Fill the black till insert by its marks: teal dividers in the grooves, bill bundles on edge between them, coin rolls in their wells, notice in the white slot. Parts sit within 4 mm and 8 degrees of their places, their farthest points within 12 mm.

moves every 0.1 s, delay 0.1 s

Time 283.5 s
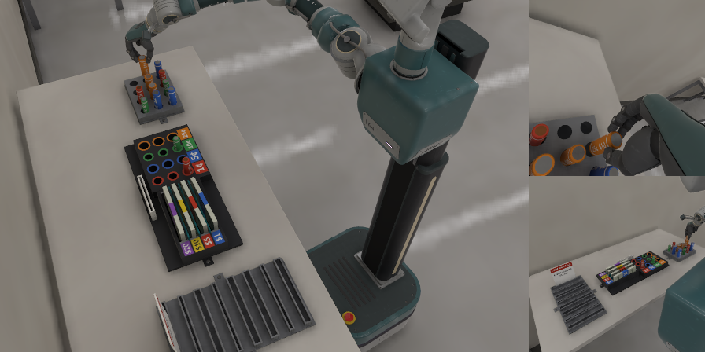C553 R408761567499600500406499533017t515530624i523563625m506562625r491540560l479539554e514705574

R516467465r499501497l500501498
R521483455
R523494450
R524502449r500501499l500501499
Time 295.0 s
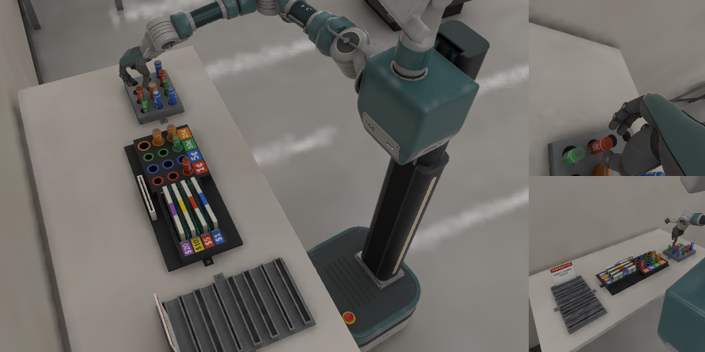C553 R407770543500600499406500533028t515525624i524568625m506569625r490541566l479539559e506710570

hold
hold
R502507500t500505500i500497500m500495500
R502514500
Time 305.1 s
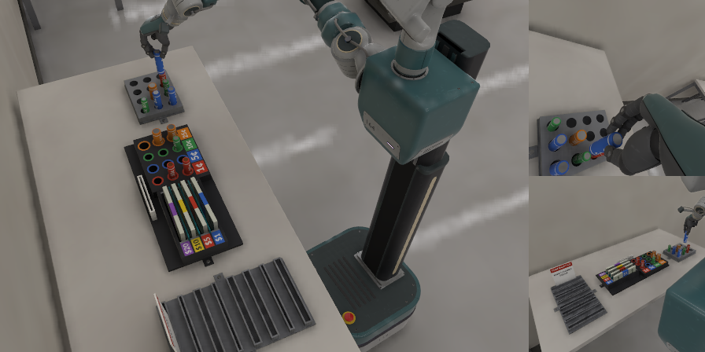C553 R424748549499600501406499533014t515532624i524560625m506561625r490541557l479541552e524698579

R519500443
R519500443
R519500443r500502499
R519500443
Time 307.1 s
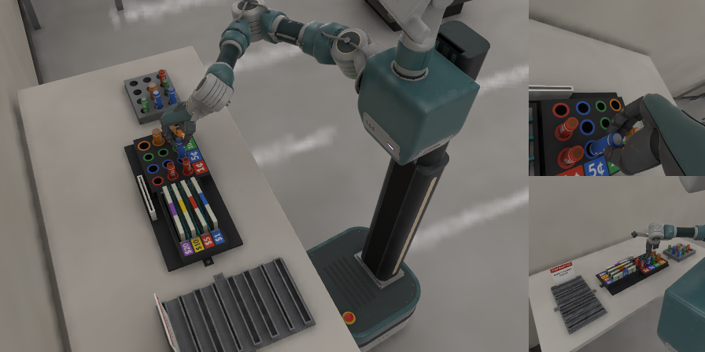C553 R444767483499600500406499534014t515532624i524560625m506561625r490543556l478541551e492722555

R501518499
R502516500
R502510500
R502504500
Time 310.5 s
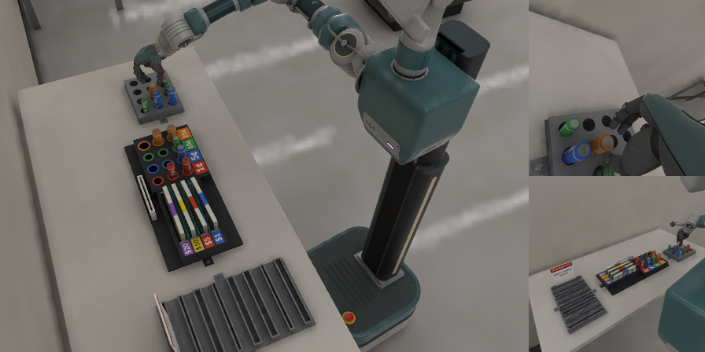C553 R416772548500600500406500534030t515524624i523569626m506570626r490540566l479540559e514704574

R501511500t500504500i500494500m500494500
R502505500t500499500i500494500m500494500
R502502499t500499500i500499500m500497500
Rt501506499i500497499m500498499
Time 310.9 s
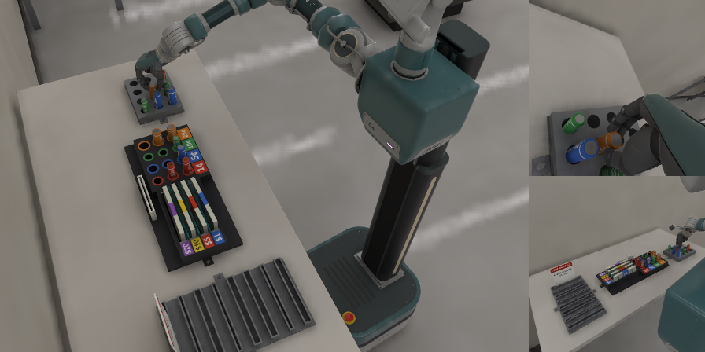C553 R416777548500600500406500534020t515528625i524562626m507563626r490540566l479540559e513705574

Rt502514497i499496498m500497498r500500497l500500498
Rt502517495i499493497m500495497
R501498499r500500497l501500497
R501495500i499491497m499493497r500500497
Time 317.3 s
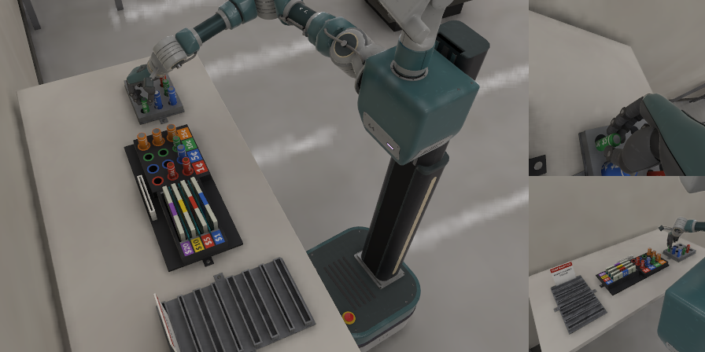C553 R411778533500600500406500533013t515531625i524560626m506559625r490540566l479539559e505713569

Rt501513496i499492498m500497498r500500498l500500497
Rr500500497l501500497
Rt502511497
Rr500500497l501501498
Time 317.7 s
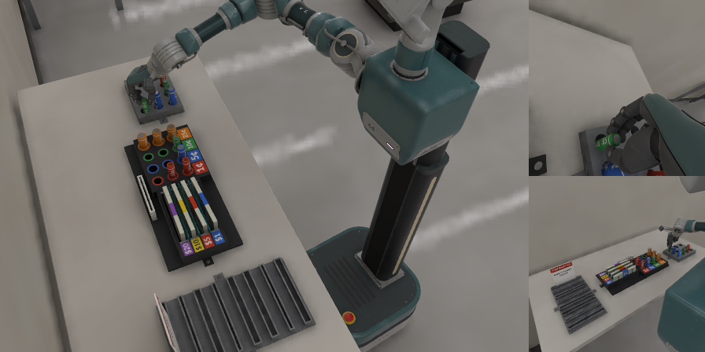C553 R411778533500600500406500533011t514533624i524559625m507559625r490540563l479539557e505713569

R502496500m499496498r500500497l501500498
R502491500l500500498
R502480499t502511497r500500497l500500498
R503471496i499492498l500500498
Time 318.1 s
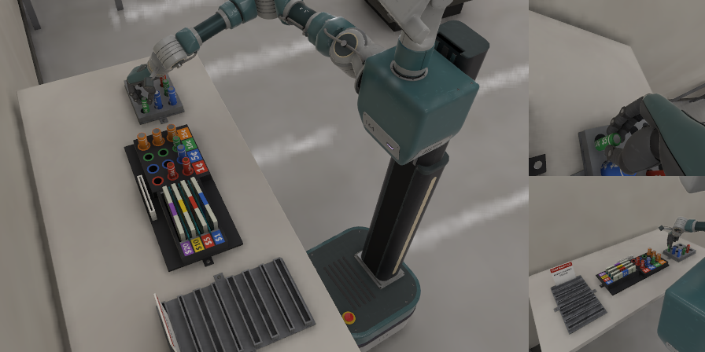C553 R412776534500600500406500533011t515533624i524559626m506558624r491540561l479540555e506712569

R507464484t502512497r500501497l500501498
R513463471t502512496i498491497l500501498
R518469459t502514496m500496499
R521477452m500495498r499501499l500501499
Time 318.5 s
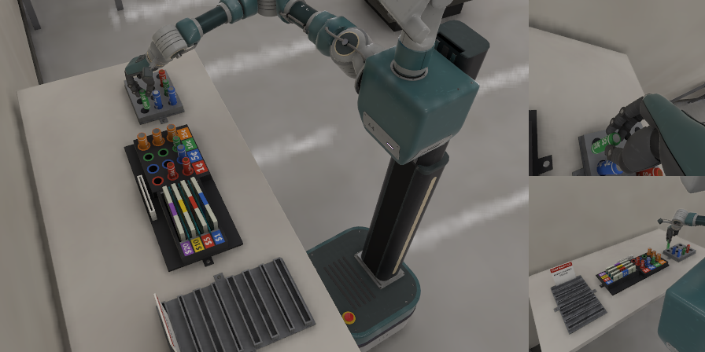C553 R414764528500600500406500533010t515533624i525559626m506558624r491540558l479540552e506711569

R522483449t503514496i498490497
R522484449m500496498r499501499l500501499
R523489450e481509481
R522495451
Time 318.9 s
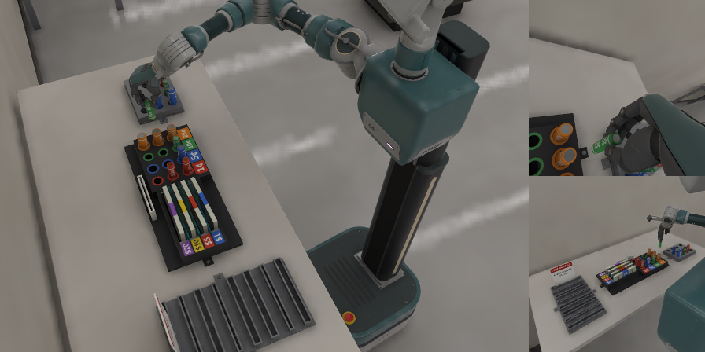C553 R423755505500600500406500533010t515534624i525559626m506558624r490541556l478542551e497716561

R518511460r500502499
R513527472
R508533486
R505530494
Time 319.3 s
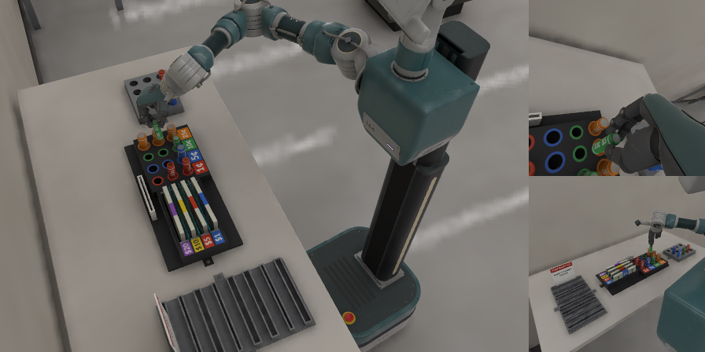C553 R429762490500600501406500533010t515534624i525559626m506558624r490543556l478542551e493721555

R503518499
hold
R501499500
hold
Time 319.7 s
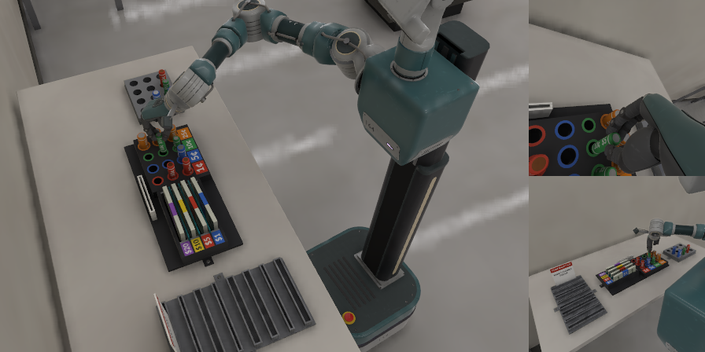C553 R430768490500600501406500533010t515534624i525559626m506558624r490543556l478542551e493722555

hold
hold
R502500500498500503500
R503502500497500506500i497489496
R503503500
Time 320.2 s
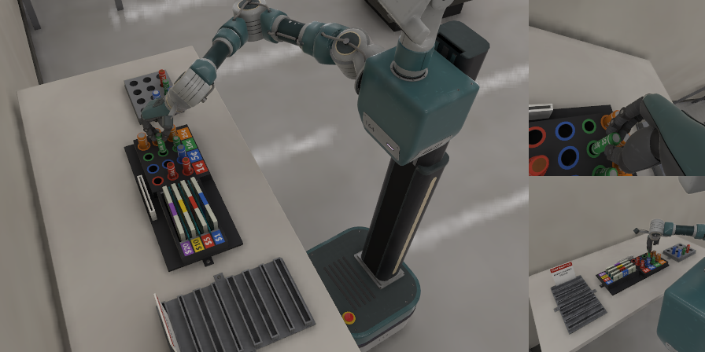C553 R429769490496600498406497533010t515534624i524559626m506558624r490543556l478542551e494722557

R503505500
R501512500
R501518500
R502516499
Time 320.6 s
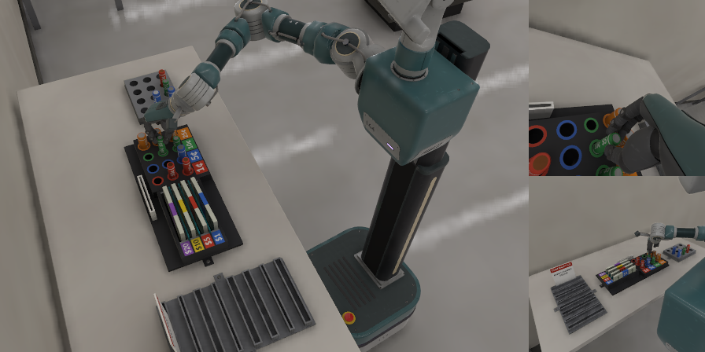C553 R429774490495600498406496533010t515533624i524559626m506558624r490543556l478542551e494723557

R502510500
R502504500
hold
hold
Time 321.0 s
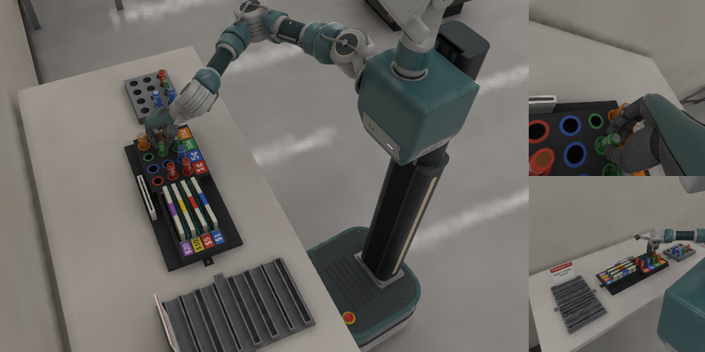C553 R430777490495600498406496533010t515533624i524559626m506558624r490543556l478542551e495724557

Rm500497499
Rt502511497i498492497m500498499
R501500499t501504499i499497499m500499500
Rt500499500i500501500m500501500
Rt500499500i500501500
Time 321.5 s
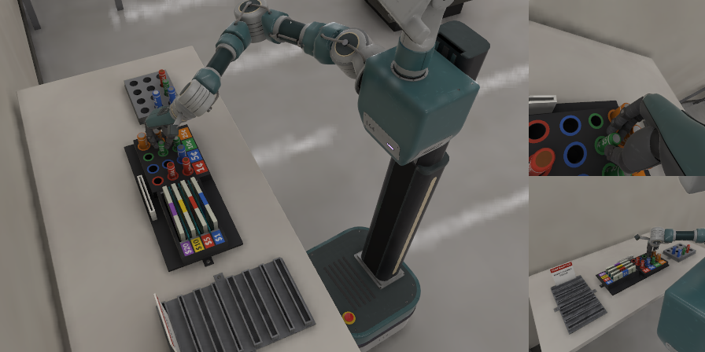C553 R430777490495600498406496533011t515533624i524560626m506558625r490543556l478542551e495724557

R501498500t500498500i500502500m500502500
R501488500t500498500i500502500m500503500
R501475503t500494500i500507500m500506500r500499501l500499501
R500470519t500494499i500507499m500507500r500499502
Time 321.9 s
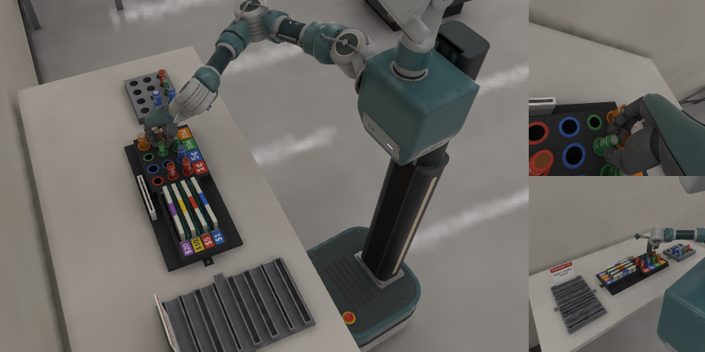C553 R430774490495600498406496533016t515530625i524562626m506561625r490543556l478542551e495723557

R497473538500500499500t500496500i500505499r500499505l501498505
R495481551t500499500m500503501r500499504l501499504
R494489555500500499500r500499506l501499506
R494494556501500499500r500499505
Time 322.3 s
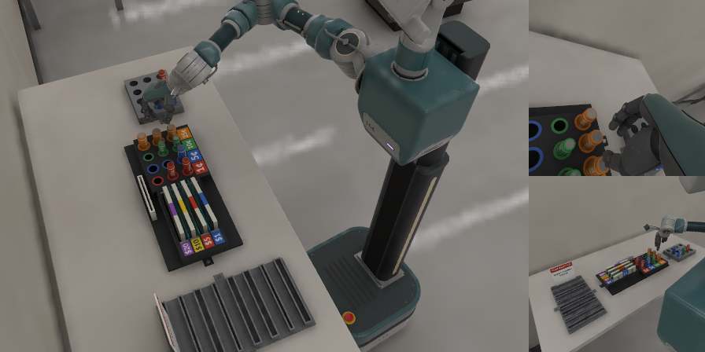C553 R428765506496600498406497533027t515525624i524568625m506567625r490541560l479540555e501715565

R494496555r500499505l500499504
R494498556r500500502l500500502
R494499556500501499500r500500501l500500501
R494499557501501499500
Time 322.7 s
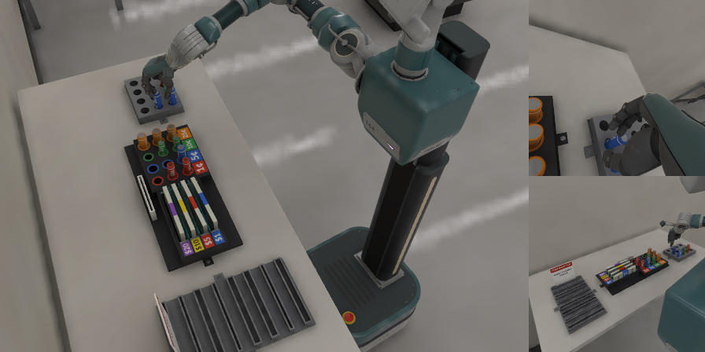C553 R425764529497600499406497533027t515526624i524568625m506568626r490540566l479539559e513705574

R494501556i500499500
R494503556501500499500
R495505553
R496511541501500499500
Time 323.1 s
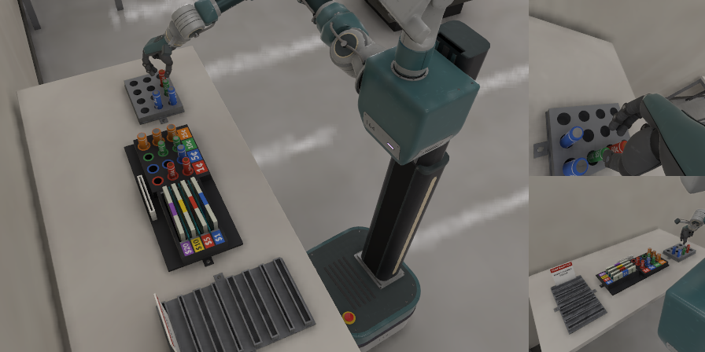C553 R423765553499600499406499533027t515526624i524567625m506568626r490540566l478539560e521697577

R498515526
R500511512
R501504503
R501499499
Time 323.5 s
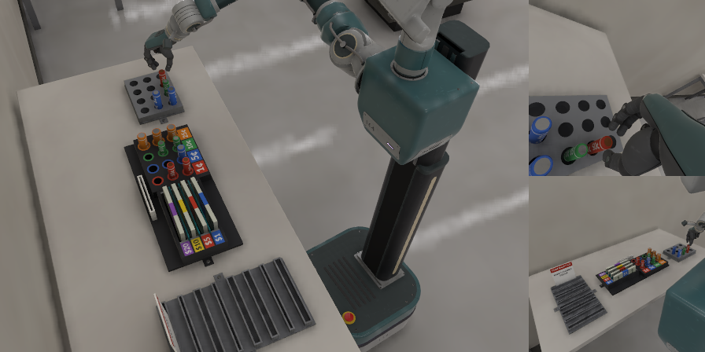C553 R422770563500600500406500533027t515526624i524567625m506568626r490540566l478539560e522696578

hold
R501500499t500503500i500497500m500497500
R501507499t500505500i500495500m500495500
R501513499t500505500i500495500m500495500
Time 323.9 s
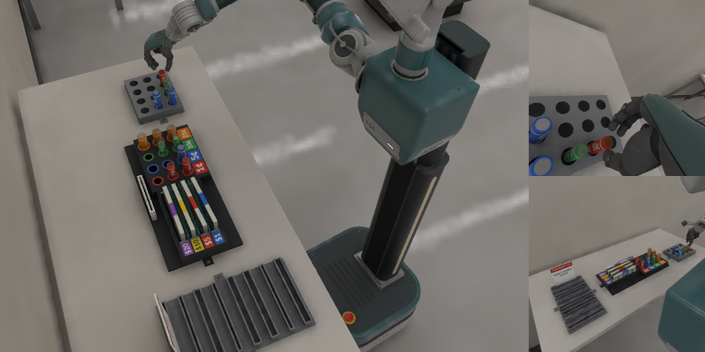C553 R422771562499600500406500533022t515528624i524565625m506565626r490540566l478539560e522696578

R501514499t500505500i500495500m500494500
R501511499t500504500i500495500m500495500
R502506499t500504500i500495500m500494500
R502503500t500502499i500499499m500498499
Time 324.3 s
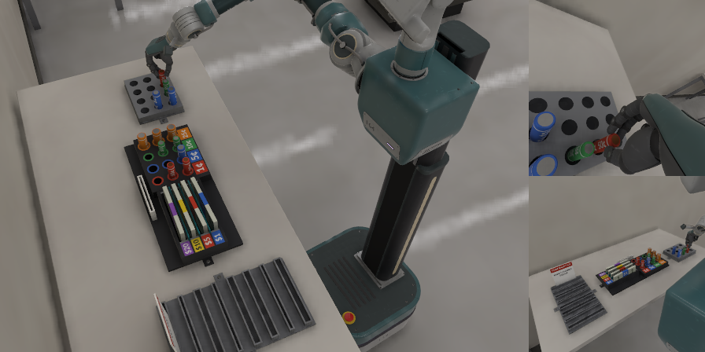C553 R421775562500600500406500533014t515531625i524560626m506560626r490540566l478539560e520697577

Rt501508498i499497499m500497498r500500499l500500499
Rt501514496i499495498m500495497r500500497l501500497
R501500499t502515495i499494498m500494497
R501499499t501515495i499492497m500493497r500500497l501501497
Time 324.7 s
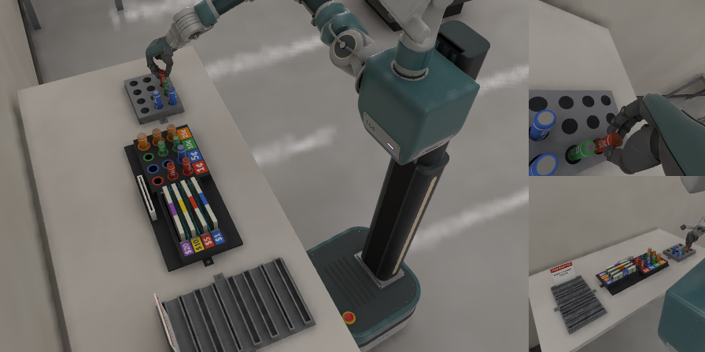C553 R421776562499600500406500533012t515533624i524560625m506559625r490540563l479539557e520698577

R501496499r500500497l501500498
R501491499l500500498
R501480499r500500497l500500498
R502469499e506499503
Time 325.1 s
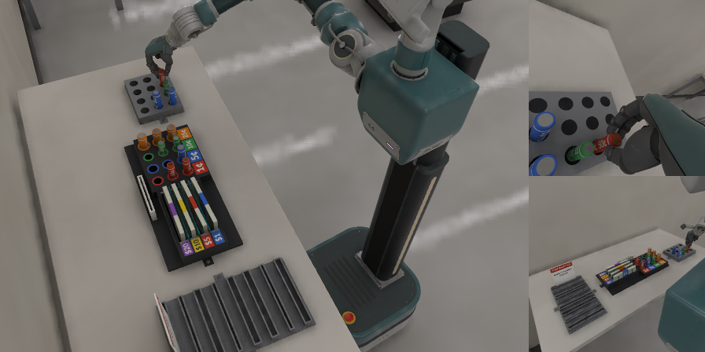C553 R421774562500600500406500533011t515533624i525559625m506559625r490540561l479539555e520697577

R502457494t502514496r500501497l500501498
R502450487
R503456472
R505469457r500501498l500501498
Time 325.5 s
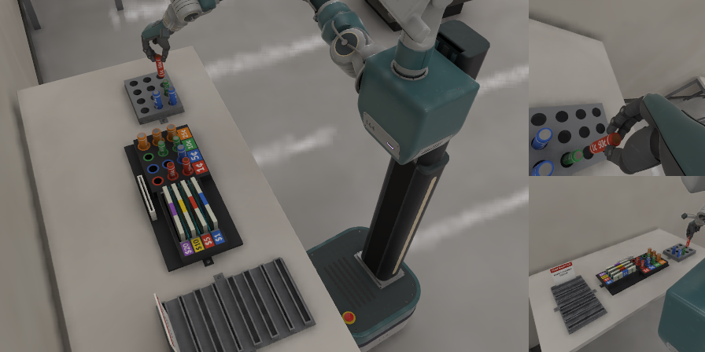C553 R422756559499600500406499533011t515533624i525559625m506559625r490541558l479540553e524696578

R505485445
R506495442
R506501441r499502499
R506503442
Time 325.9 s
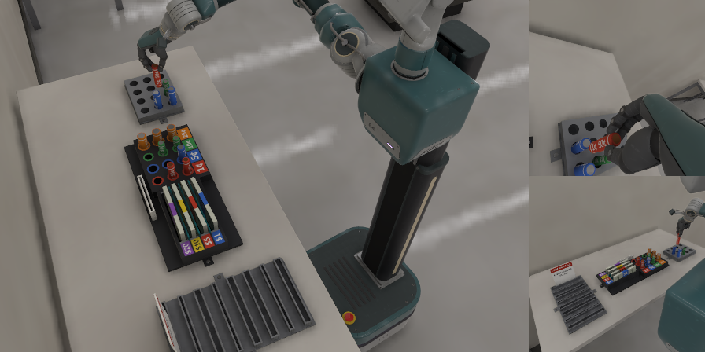C553 R423751537499600500406499533011t515533624i525559625m506559625r490542556l478541551e518700576

R506503441
R507503441
R507503441
R507503442e468525469
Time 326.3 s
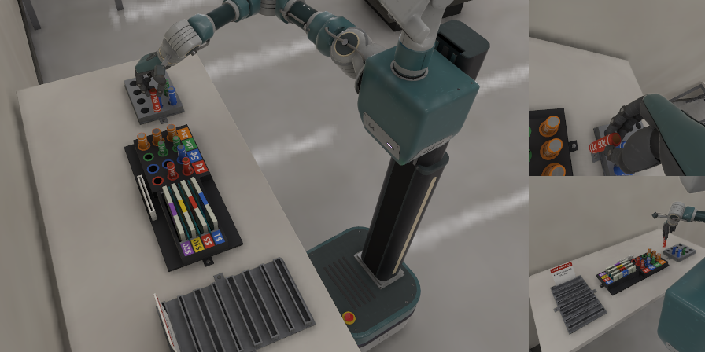C553 R425753510500600500406500533011t515533624i525559625m506559625r490543555l478541551e502714566

R507503442
R507503442
R507505442
R506507443
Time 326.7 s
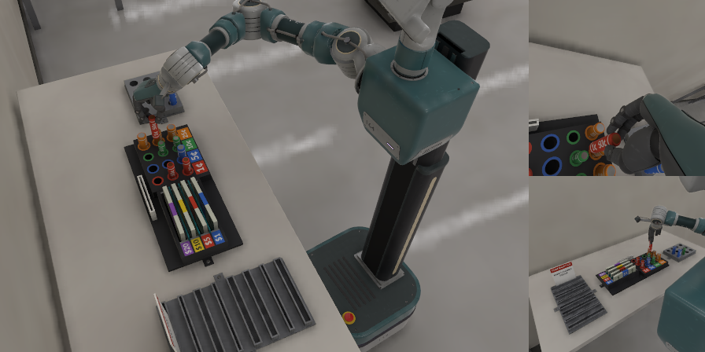C553 R427755486500600500406500533011t515533624i525559625m506559625r490543555l478541551e489723550

R506512445
R506518449
R505523464
R504525480
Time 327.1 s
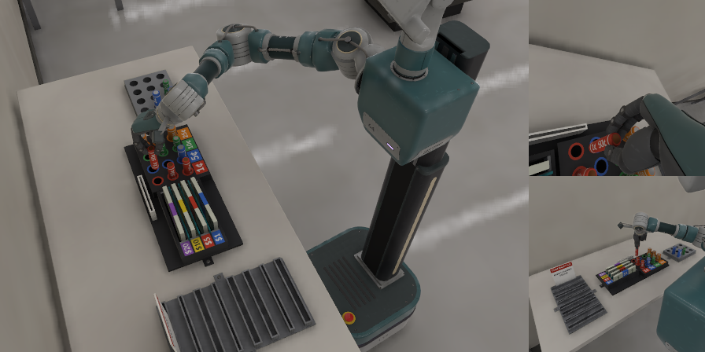C553 R428760467500600500406500533011t515533624i525559625m506559625r490543555l478541551e483729537

R503517493
hold
hold
hold
R502502500
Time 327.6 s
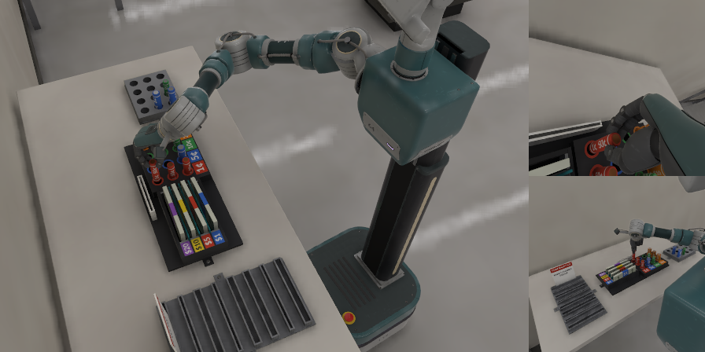C553 R429766464500600500406500533011t515533624i525559625m506559625r490543555l478541551e482732533

R502506501
R502513501
R502518500
R502516499
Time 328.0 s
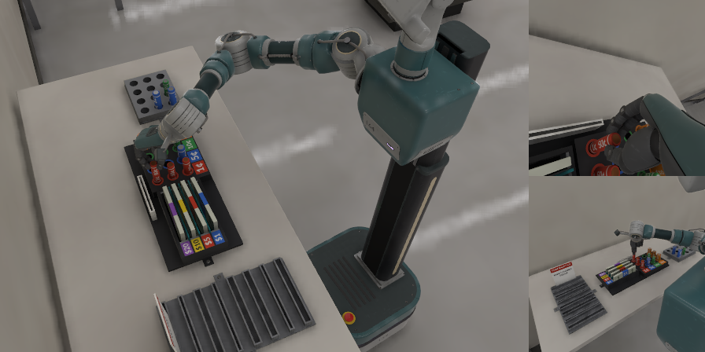C553 R429770465500600500406500534011t515533624i525559625m506559625r490543555l478541551e483734533

R502511499
hold
R501500500
R501499500
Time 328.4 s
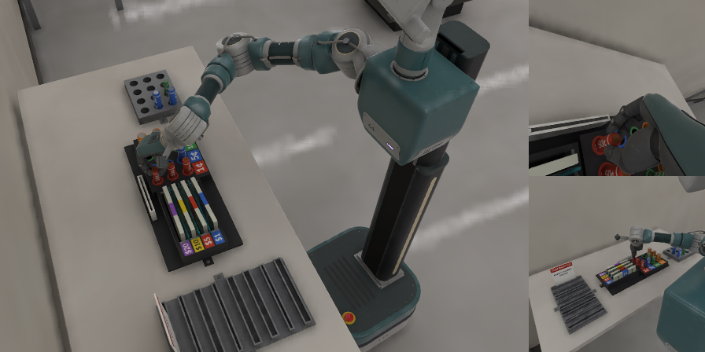C553 R429775464500600500406500534011t515533624i525559625m506559625r490543555l478541551e483735533

hold
Rt502511496i498494498m500495498
R501500500t501504499i499498499m500498499
Rt500499500i500501500m500501500
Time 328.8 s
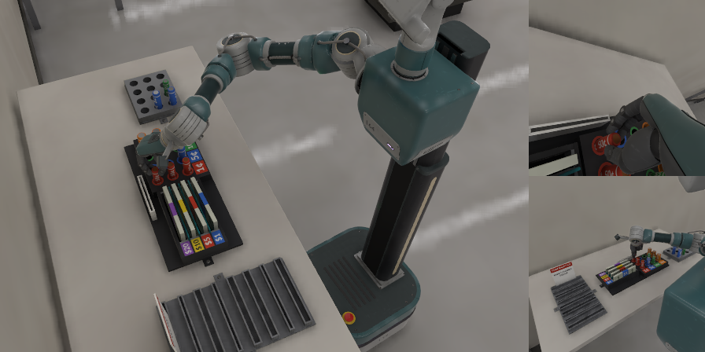C553 R429775464500600500406500533011t515533624i524559625m506559625r490543555l478541551e483735534

Rt500499500m500502500
R502498500t500498500i500502500m500502500
R502487501t500498500i500502500m500503500
R501475505t500495500i500506500m500506500r500499501l500499501
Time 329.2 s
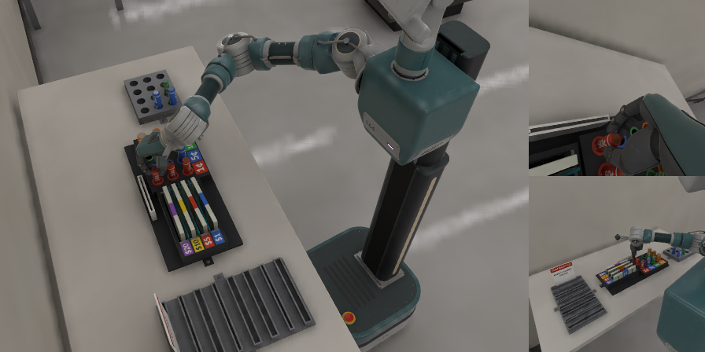C553 R429775465500600500406500534016t515530624i524561625m506561625r490543555l478541551e483735534

R500472523t500497500i500505500r500499502
R499479543r500498506l501498505
R498488556i499501500r500499504l501499504
R498496559r500499507
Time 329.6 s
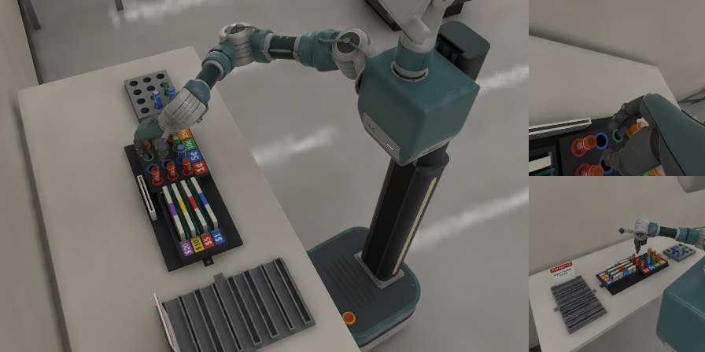C553 R428765473500600500406500533025t515527624i524567625m506567625r490542558l478540553e485729541

R499500558r500499505l500500502
R499500557
R498499558r500500502l500500502
R498499559r500500501
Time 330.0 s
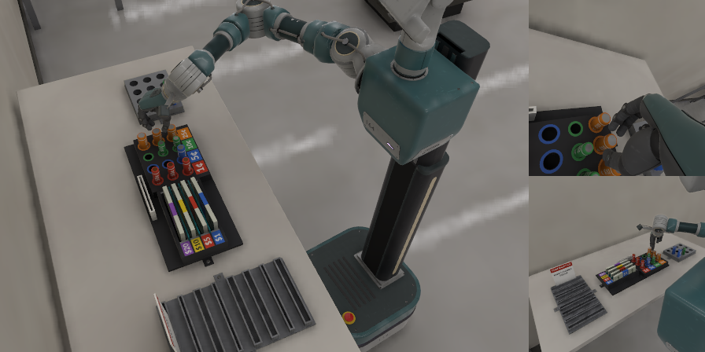C553 R428765498500600500406500533025t515527624i524567625m506567625r490540565l478539557e497720560

R498500559l501500502
R498500558
R498500558
R498500559l500500501
